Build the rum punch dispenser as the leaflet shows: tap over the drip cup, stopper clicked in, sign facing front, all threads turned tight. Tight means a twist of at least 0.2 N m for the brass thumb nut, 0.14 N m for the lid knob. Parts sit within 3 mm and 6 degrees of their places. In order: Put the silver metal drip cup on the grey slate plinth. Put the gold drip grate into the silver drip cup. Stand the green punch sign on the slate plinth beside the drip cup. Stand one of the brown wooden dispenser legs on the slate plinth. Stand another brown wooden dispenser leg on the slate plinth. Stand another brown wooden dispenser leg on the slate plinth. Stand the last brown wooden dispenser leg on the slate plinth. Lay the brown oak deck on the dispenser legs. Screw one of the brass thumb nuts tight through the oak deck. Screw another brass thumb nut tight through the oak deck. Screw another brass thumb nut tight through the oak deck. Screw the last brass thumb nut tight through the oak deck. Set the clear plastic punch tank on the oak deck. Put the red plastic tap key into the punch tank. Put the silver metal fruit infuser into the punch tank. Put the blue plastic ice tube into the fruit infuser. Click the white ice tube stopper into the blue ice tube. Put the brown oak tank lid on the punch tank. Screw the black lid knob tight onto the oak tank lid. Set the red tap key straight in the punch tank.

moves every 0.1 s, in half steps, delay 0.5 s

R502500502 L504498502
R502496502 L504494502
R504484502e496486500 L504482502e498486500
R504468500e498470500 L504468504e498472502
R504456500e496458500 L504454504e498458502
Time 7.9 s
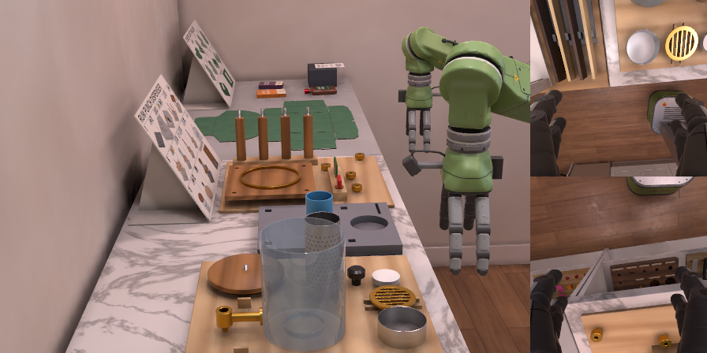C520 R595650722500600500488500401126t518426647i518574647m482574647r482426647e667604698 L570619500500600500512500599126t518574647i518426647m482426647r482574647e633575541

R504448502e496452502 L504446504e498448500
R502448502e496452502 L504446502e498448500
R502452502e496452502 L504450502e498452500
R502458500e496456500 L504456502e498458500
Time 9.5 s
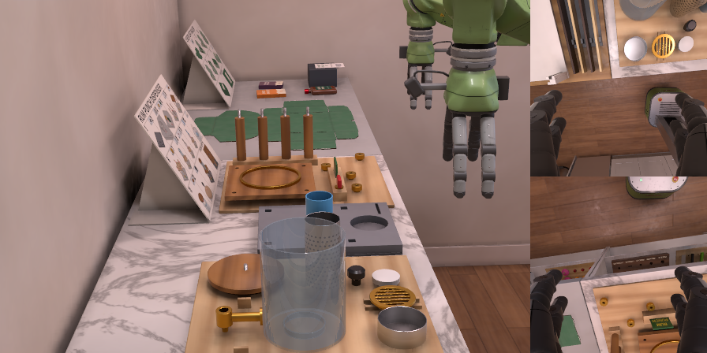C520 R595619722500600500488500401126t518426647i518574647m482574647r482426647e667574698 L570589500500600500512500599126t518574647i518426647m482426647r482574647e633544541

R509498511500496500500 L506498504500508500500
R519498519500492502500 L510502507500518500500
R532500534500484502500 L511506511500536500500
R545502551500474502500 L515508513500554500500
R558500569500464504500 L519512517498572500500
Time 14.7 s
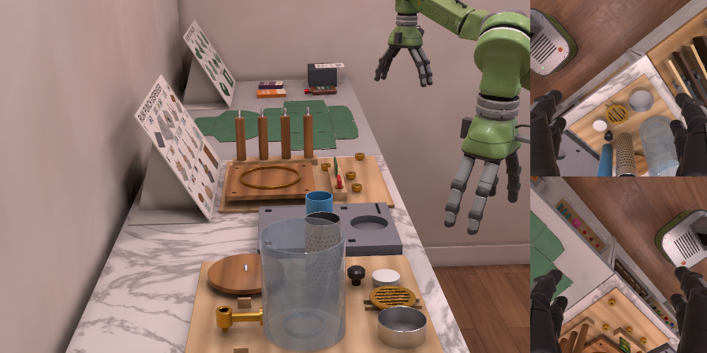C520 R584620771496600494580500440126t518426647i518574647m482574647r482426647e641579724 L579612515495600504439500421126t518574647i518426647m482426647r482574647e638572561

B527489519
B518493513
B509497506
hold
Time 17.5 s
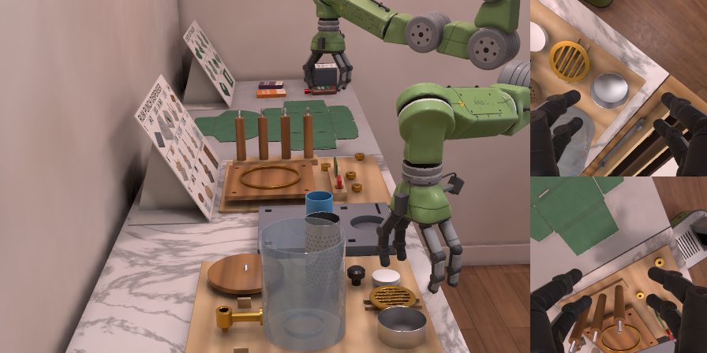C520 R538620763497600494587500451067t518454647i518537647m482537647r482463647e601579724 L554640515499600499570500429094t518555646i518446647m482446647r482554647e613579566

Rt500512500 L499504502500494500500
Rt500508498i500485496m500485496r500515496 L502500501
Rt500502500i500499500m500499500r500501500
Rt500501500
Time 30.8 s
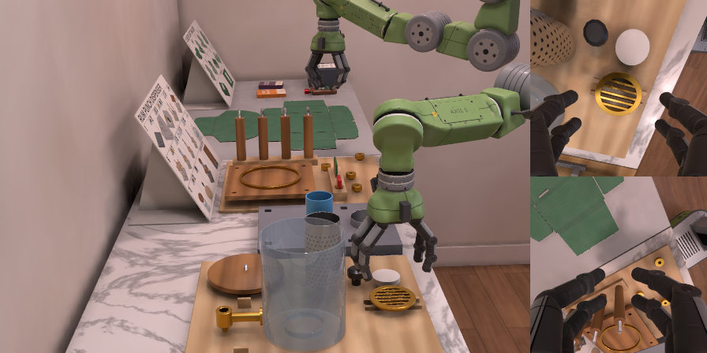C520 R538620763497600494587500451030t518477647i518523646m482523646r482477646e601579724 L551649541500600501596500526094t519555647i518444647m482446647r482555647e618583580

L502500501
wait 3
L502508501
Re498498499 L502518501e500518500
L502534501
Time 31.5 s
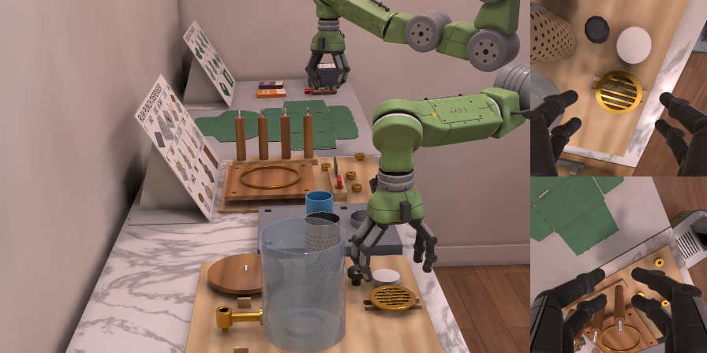C520 R538620763497600494587500451030t518477647i518523646m482523646r482477646e601579724 L551649541500600500597500526094t519555647i518444647m482446647r482555647e618583581

L502548501
L503548499499500502500
L503542499
L502530501
L502518501
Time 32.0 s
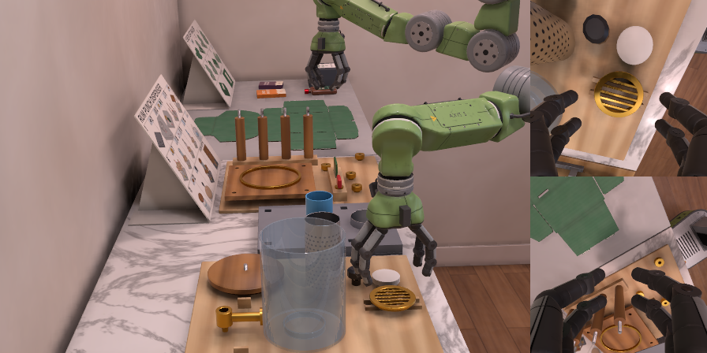C520 R538620763497600493587500451030t518477647i518523646m482523646r482477646e601578724 L551655541500600500596500526094t519555647i518444647m482445647r482555647e617586581

hold
hold
hold
Lt500494500i500505500m500506500r500495500
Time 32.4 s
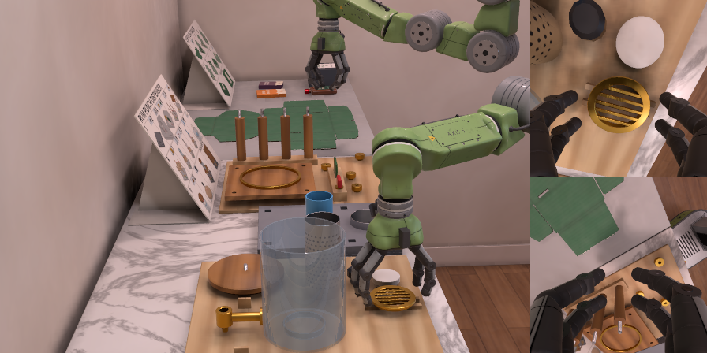C520 R538620763497600494587500451030t518477647i518523646m482523646r482477646e601578724 L551662541500600500597500526094t519555647i518444647m482445647r482555647e617590580

Lt500488500i500511500m500511500r500490500
Lt500488500i500512500m500512500r500489500
Li500512500m500512500r500489500
Lt500496500i500512500m500512500r500488500
Lt500508500i500502500m500501500r500498500
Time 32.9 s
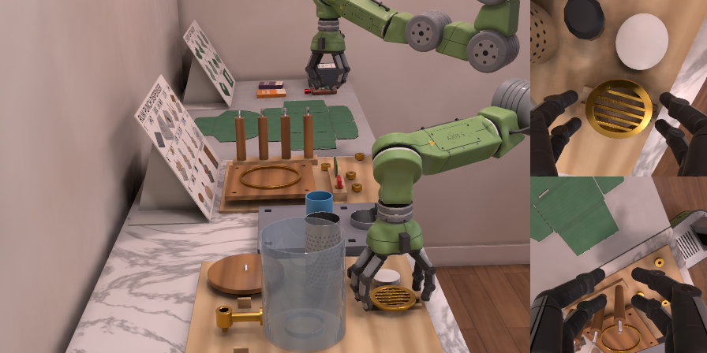C520 R538620763497600493587500451030t518477647i518523646m482523646r482477646e601578724 L551663541500600500597500526094t519555647i518445647m482446647r482555647e617590580

Lt500503500i500504500m500505500r500495500
Lt500499500i500510499m500511499r500489499
Lt500493499i500513498m500514498r500485498
Lt500494500
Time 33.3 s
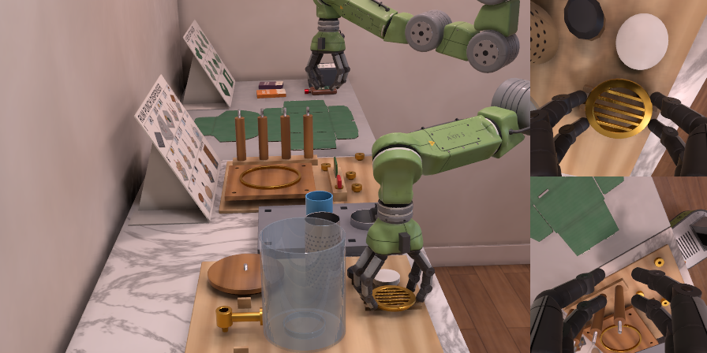C520 R538620763497600494587500451030t518477647i518523646m482523646r482477646e601578724 L551663541500600500597500526070t519543647i518457647m482458647r482543647e617590580

hold
hold
L503496499
L503490499
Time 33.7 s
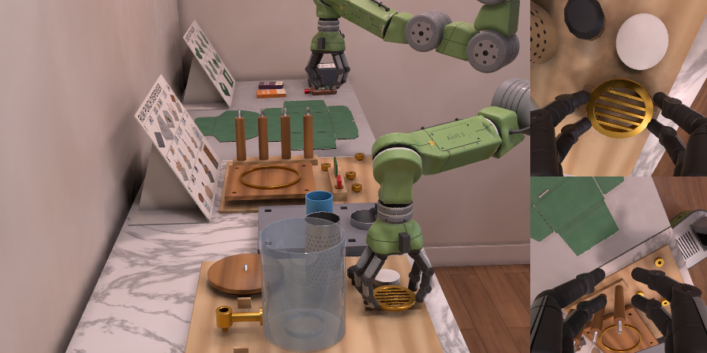C520 R538620763497600494587500451030t518477647i518523646m482523646r482477646e601578724 L551663541500600500597500526069t519545647i518460646m482461646r482543647e617590580

L502482501
L502474501
L503466499
L503462499
L502468501
L502478501
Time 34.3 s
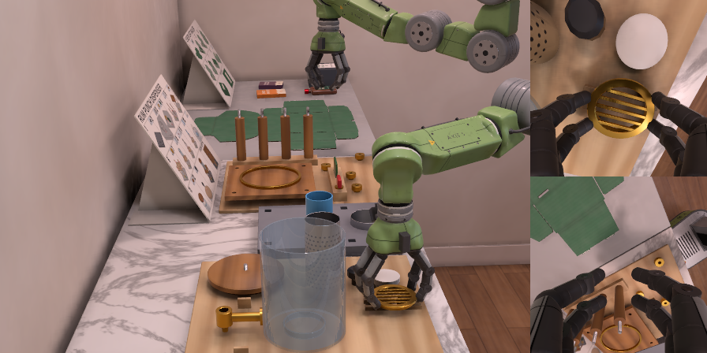C520 R538620763497600494587500451030t518477647i518523646m482523646r482477646e601578724 L551662541500600500597500526068t519545647i518461646m482461646r482544647e617590581

L503488499
L503494499
hold
hold
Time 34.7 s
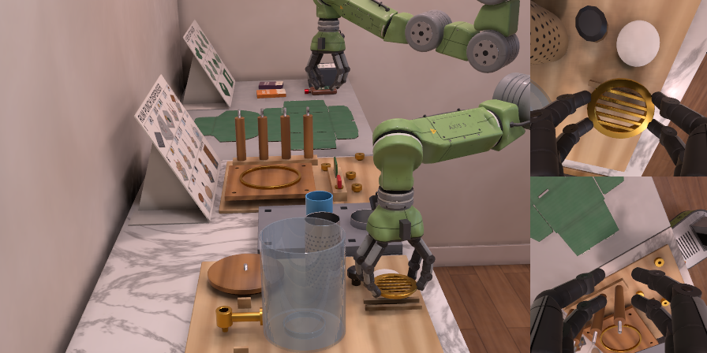C520 R538620763497600494587500451030t518477647i518523646m482523646r482477646e601578724 L551655541499600500597501526068t519545647i518461646m482461646r482544647e618587581

L503496510e499488504
L503492520e503488510
L502488537e508498518
Re498500499 L503486556e512514526
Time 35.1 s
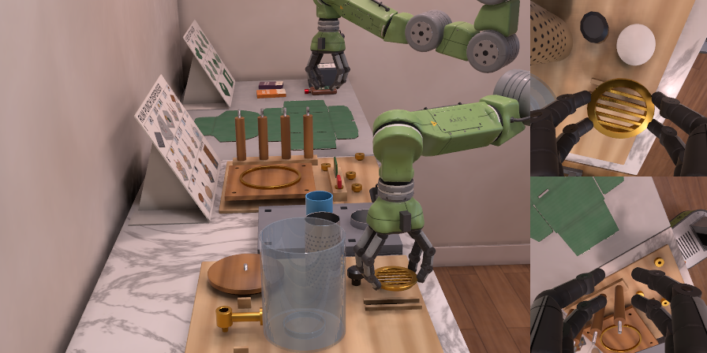C520 R538620763497600494587500451030t518477647i518523646m482523646r482477646e601578724 L551653541500600500597500526068t519545647i518461646m482461646r482544647e618586581

Re498496499 L501478579e518516534
L501476596503500499500
L502478607
L502480611
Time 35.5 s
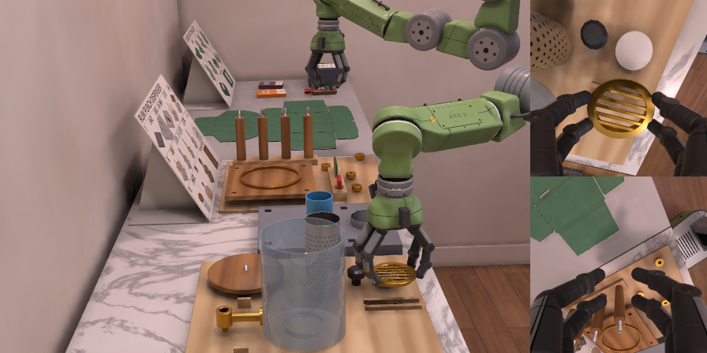C520 R538620763497600494587500451030t518477647i518523646m482523646r482477646e601578724 L551652545500600500597500526068t519545647i518461646m482461646r482544647e619585583

L501486615
L501492615
L501498615
L501502615503500499500
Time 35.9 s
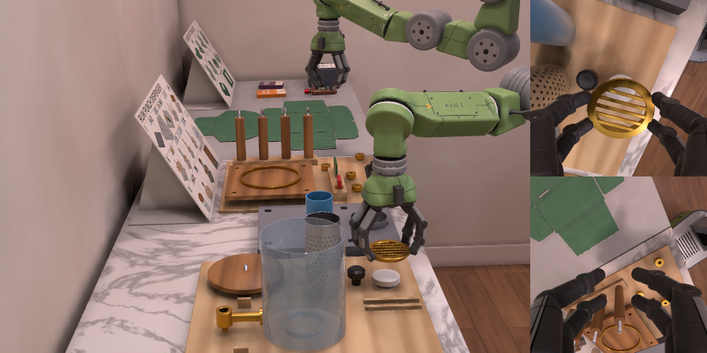C520 R538620763497600494587500451030t518477647i518523646m482523646r482477646e601577724 L551648565500600500597500526068t519545647i518461646m482461646r482544647e624586591

L500508611
L501514604
L501514592
L501514579
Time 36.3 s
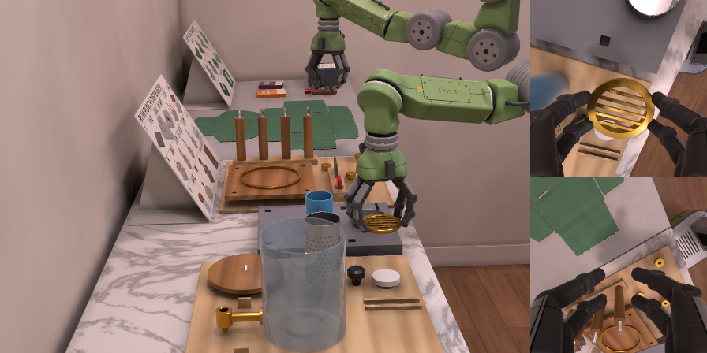C520 R538620763497600494587500451030t518477647i518523646m482523646r482477646e601577724 L551646593500600500596500526068t519545647i518461646m482461646r482544647e628587599

L501512562
L502510547
L502506530
L502504518
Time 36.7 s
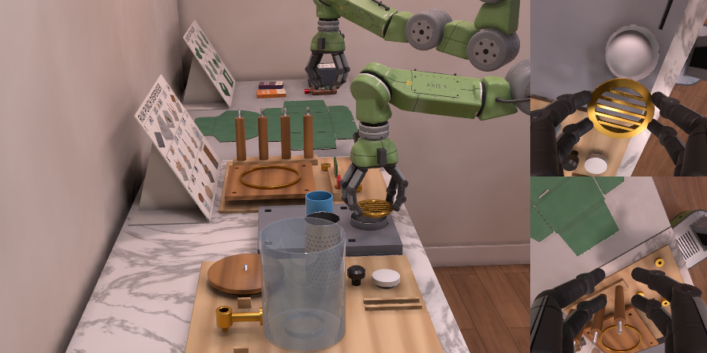C520 R538620763497600494587500451030t518477647i518523646m482523646r482477646e601577724 L551649614500600500597500526068t519545647i518461646m482461646r482544647e628587604

hold
hold
hold
hold
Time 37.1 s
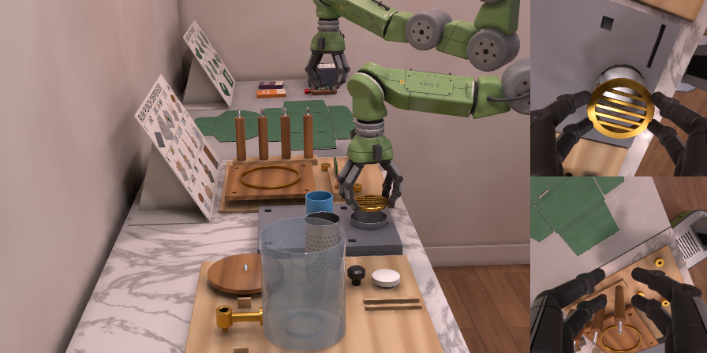C520 R538620763497600493587500451030t518477647i518523646m482523646r482477646e601577724 L551651623500600501596499526068t519545647i518461646m482461646r482544647e626588607

hold
L503498497
hold
hold
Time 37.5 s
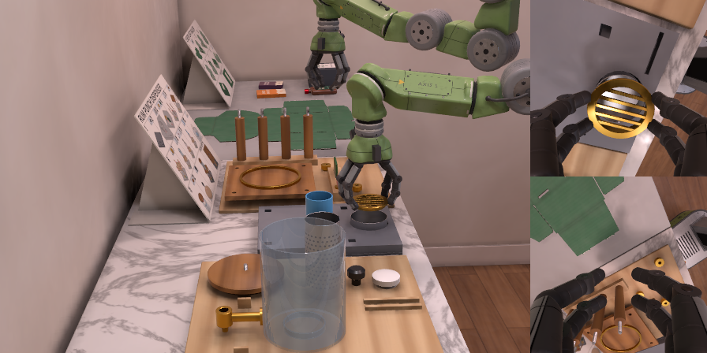C520 R538620763497600493587500451030t518477647i518523646m482523646r482477646e601577724 L551652624500600501597499526068t519545647i518461646m482461646r482544647e626588607

hold
L501504498
Re497498501 L501512498e496514501
L501520498
L501524498i500510499
L501522498
L501518498
L503512499
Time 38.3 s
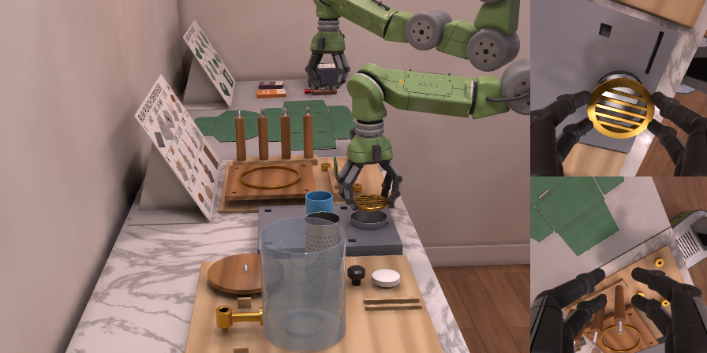C520 R538620763497600493587500451030t518477647i518523646m482523646r482477646e601577724 L550652624500600501597499526068t519545647i518461646m482461646r482544647e626589607

L503508499
hold
hold
hold
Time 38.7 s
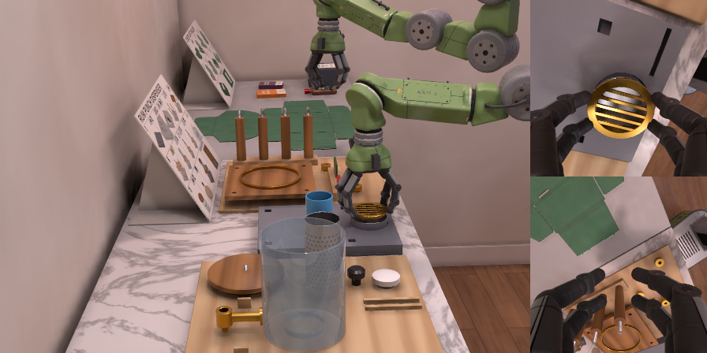C520 R538620763497600493587500451030t518477647i518523646m482523646r482477646e601577724 L550658624501600501597499526068t519545647i518461646m482461646r482544647e626591607

R503500492500508500500 L503502499t500498500i500505500m500505500r500492500
R502504484500518500500 Lt500499500i500501500m500501500r500500501
R500510470499536502500e503500492 Lt500501500i500499500m500499500r500501500e498512499
R499516457499552504500 L503498497t500502500i500498500m500498500r500501500
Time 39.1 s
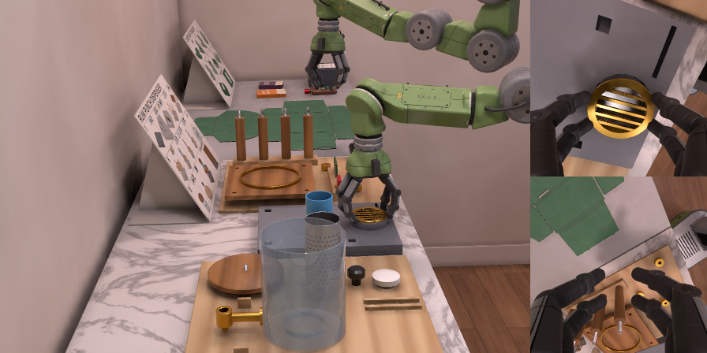C520 R538620763497600493587500451030t518477647i518523646m482523646r482477646e601577724 L550659624500600501597499526068t519545647i518461646m482461646r482544647e626592607

R500524441501572504500 Lt500503500i500498500m500498500r500502500
R499526427501588503500 Lt500503500i500497500m500497500r500502500
R498530418499598502500 L503492499t500508500i500488500m500488500r500508500e497504501
R497532414499602502500 L503482499500502500500t500508500i500487500m500486500r500508500e497506501
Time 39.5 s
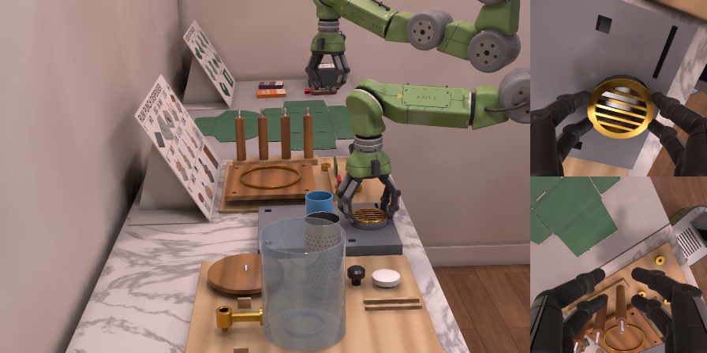C520 R538621760496600494579500439030t518477647i518523646m482523646r482477646e603577722 L550660624500600501597499526070t519546647i518460647m482460646r482545647e626593607

R498532410501604503500e515514476 L503474499498510499500t500505500i500490500m500489500e497504501
R498532410501602504500 L501472496496522501500
R501532409501602504500 L498466493494542500500
R504532408501604504500 L497460484491562501500
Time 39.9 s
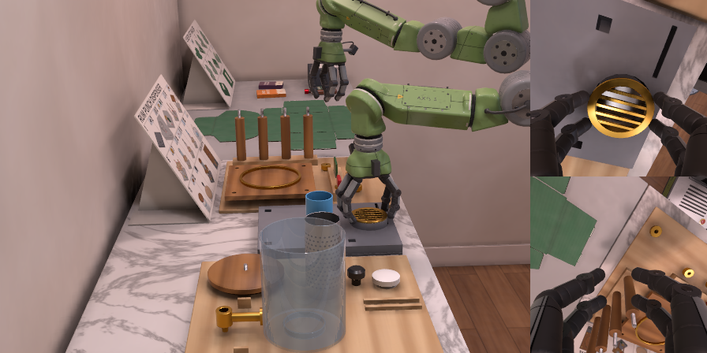C520 R537627746490600499529502404030t518477647i518523646m482523646r482477646e609585712 L550659624500600501597499526079t519550647i518455647m482456647r482548647e626594607

R505530408501602504500 L493450468489580502500
R507530411501596504500 L488444451488592504500
R508526418501586503500 L485440435489596507500
R511522429501574503500 L487440425490598509500
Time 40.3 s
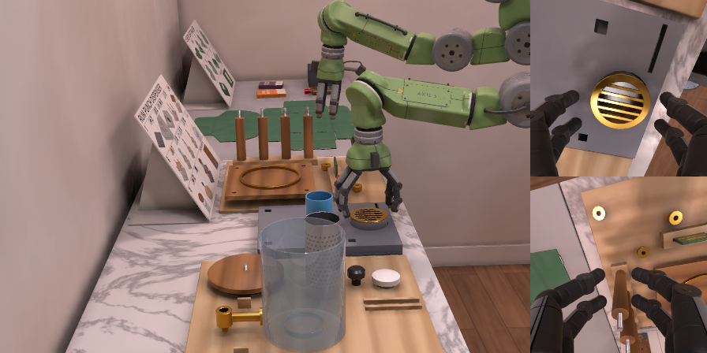C520 R536634729490599507464503407030t518477647i518523646m482523646r482477646e615589704 L550654623500600499599500514094t519555647i518446647m482446647r482554647e625594608

R510518444503560503500 L487440419494598511500e506518477
R509514457501546503500 L489442413494596511500
R507508469499530502500 L491446407495594513500
R505504481499520502500 L495448407496594516500
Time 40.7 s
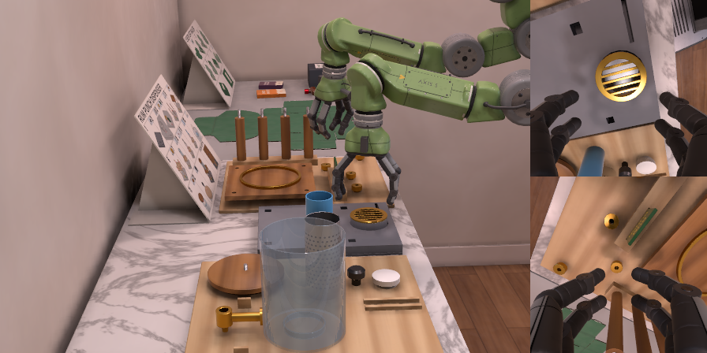C520 R537640710495599514411502455030t518477647i518523646m482523646r482477646e616590699 L547643616495600492589501455094t519555647i518445647m482445647r482554647e626593606

L501454409498592518500
L508458412501586522500
L515460418504580525500
L520462426505570527500
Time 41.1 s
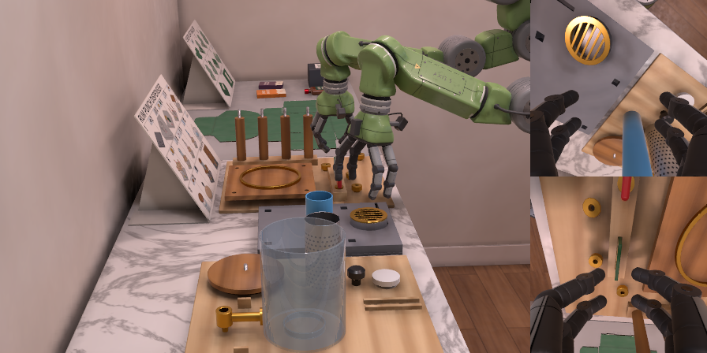C520 R538644698500598517400501495030t518477647i518523646m482523646r482477646e615590697 L543629595480598498529504404094t519555647i518445647m482445647r482554647e627596600

L524466440508556526500
L523470455508544524500
L520476469510532520500
L516480478509522516500
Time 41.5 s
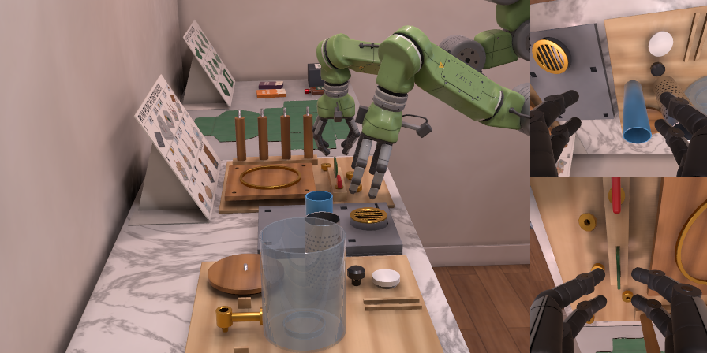C520 R539645697500598517400500500030t518477647i518523646m482523646r482477646e615590696 L544621578470595514471505404094t519555647i518445647m482445647r482554647e627596592

L512486485507514511500
L509490493504508506500
hold
hold
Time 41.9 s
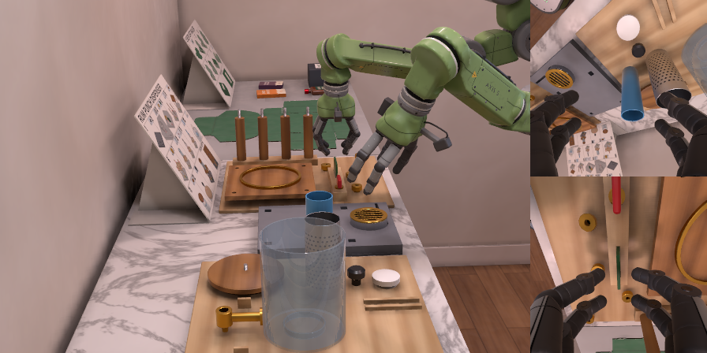C520 R539645697500598517400500499030t518477647i518523646m482523646r482477646e615590696 L548614567462587533436501423094t519555647i518445647m482445647r482554647e628594584

L501500503500500500500
hold
Re500490500
R502506501
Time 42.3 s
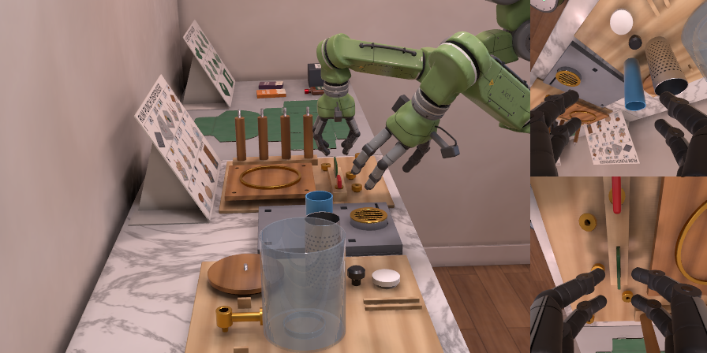C520 R539645697500598517400500499030t518477647i518523646m482523646r482477646e615590696 L550611564460582540429500430094t519555647i518445647m482445647r482554647e629593582

R502514501
R504528501
R502534501
R502536501
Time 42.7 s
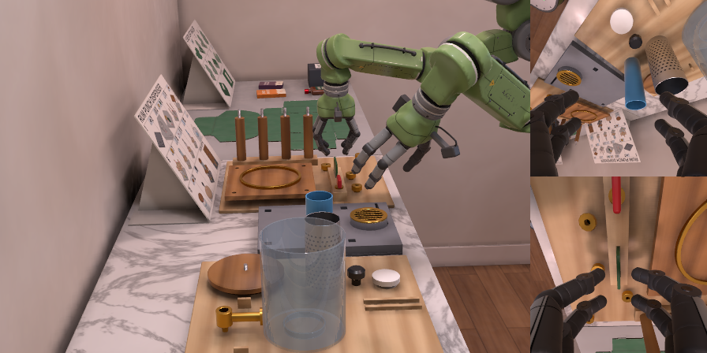C520 R538645697500598517400500500030t518477647i518523646m482523646r482477646e615589696 L550611564460582541429500430094t519555647i518445647m482445647r482554647e629593582

R502530501
R503522503
R504514501
L504498501
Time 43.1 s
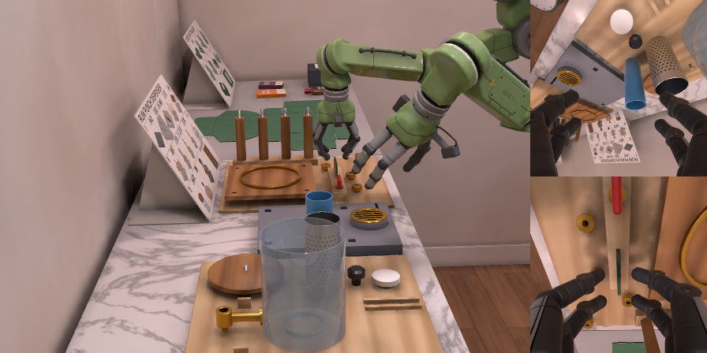C520 R539650697500598517400500500030t518477647i518523646m482523646r482477646e615591696 L550611564460582541429500430094t519555647i518445647m482445647r482554647e629593583

R502500501
hold
hold
Rt500505500i500496500m500496500r500505500
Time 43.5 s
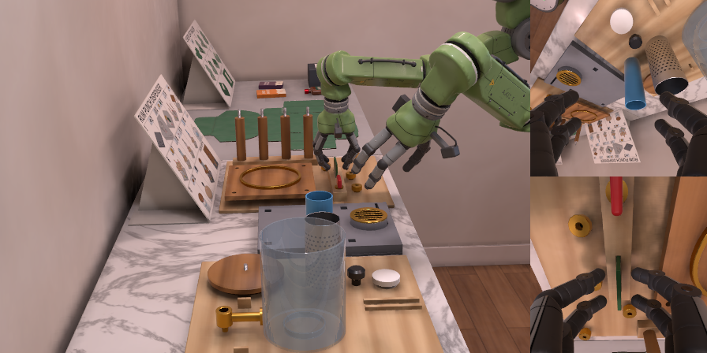C520 R539656697500598517400500500030t518477647i518523646m482523646r482477646e615593696 L550611564460582541429500430094t519555647i518445647m482445647r482554647e629593583

hold
Rt500505500i500496500m500496500
Rt500505500i500495500m500495500r500505500
Rt500505500r500505500
Rt500505500i500496500m500496500
Rt500505500i500495500m500495500r500505500
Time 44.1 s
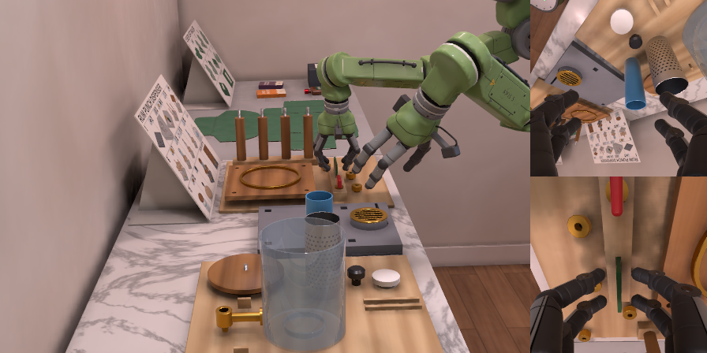C520 R539656697500598517400500499026t518480647i518522646m482522646r482479646e615593696 L550611564460582541429500430094t519555647i518445647m482445647r482554647e629593583

Rt500505500r500505500
Rt500505500i500495500m500495500r500505500
Rt500505500i500495500m500495500r500505500
Rt500505500i500495500m500495500r500505500
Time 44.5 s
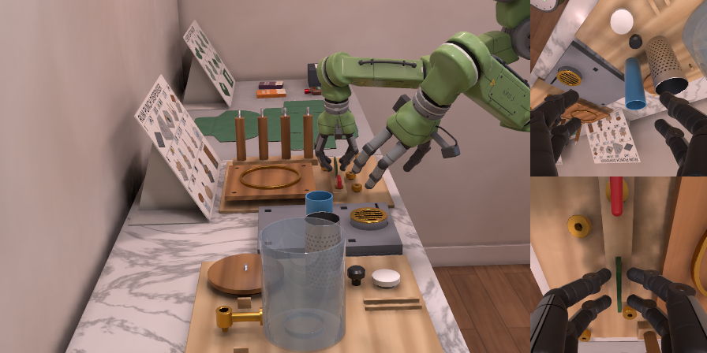C520 R539656697500598517400500499013t518487647i518516646m482516646r482485646e615593696 L550611564460582541429500430094t519555647i518445647m482445647r482554647e629593583

Rt500500499i500500499m500495500r500505500
Rt500504498i500494498m500495498r500505498
Rt500511495i500485493m500486493r500513493
Rt500517492i500477489m500478488r500521488
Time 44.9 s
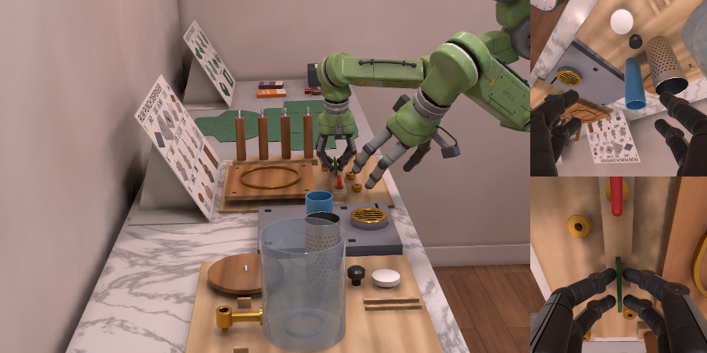C520 R539656697500598517400500499004t518492647i518512647m482512647r482490647e615593696 L550611564460582541429500430094t519555647i518445647m482445647r482554647e629593583

Rt500518491i500476487m500476487r500523487
R502496501t500517491i500476487
R502490501
R502482501e500506500 Le498498499
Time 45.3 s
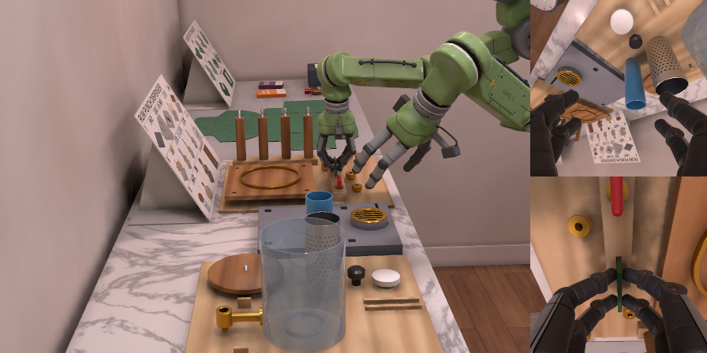C520 R539655697500598517400500499002t518493647i518510647m482510647r482492647e615593696 L550611564460582541429500430094t519555647i518445647m482445647r482554647e629593583

R502474501e498510499 Le498496499
R502468501e496506499 Le500496500
R502464501
R501468503
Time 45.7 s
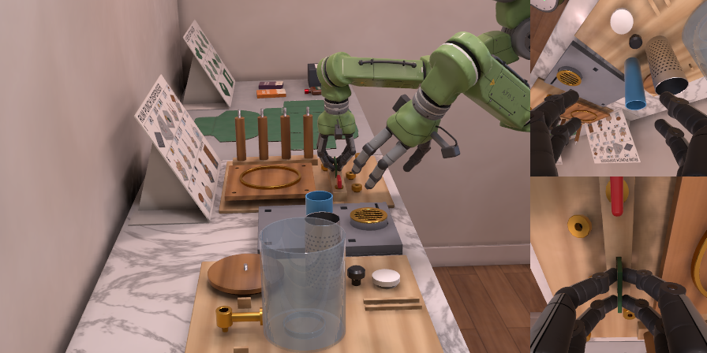C520 R539655697500598517400500499000t518494646i518509646m482508646r482493646e615593696 L550611564460582541429500430094t519555647i518445647m482445647r482554647e629593583

R502478501
R502488501
hold
hold
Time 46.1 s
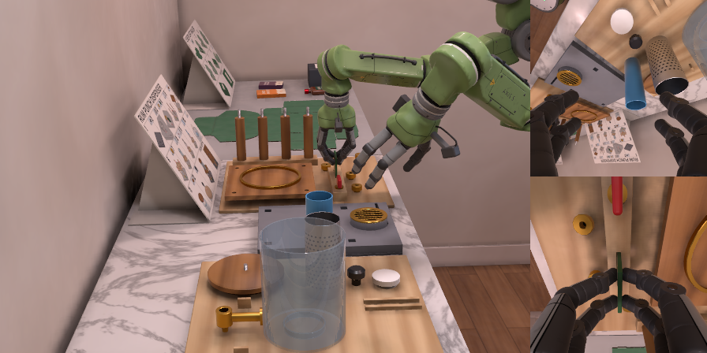C520 R539650697500598517400500499000t518494646i518509646m482508646r482493646e615594696 L550611564460582541429500430094t519555647i518445647m482445647r482554647e629592583

hold
R499496496
R495490485502500501500
R490482469
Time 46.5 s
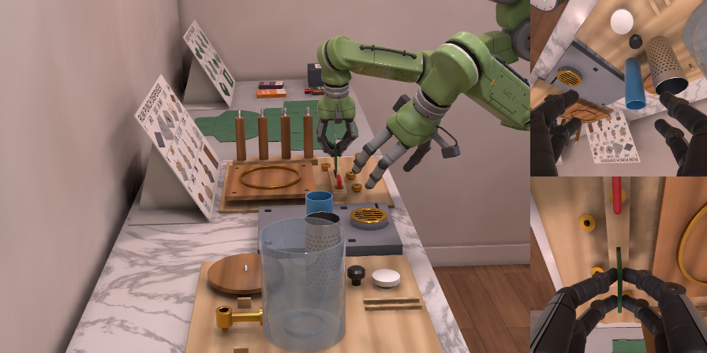C520 R539646697500598517400500499000t518494646i518509646m482508646r482493646e615592696 L550611564460582541429500430094t519555647i518445647m482445647r482554647e629592583

R485476454504500501500
R481470434504500499500
R486468416506500500500
R500476404506498500500
R518486398506498500500
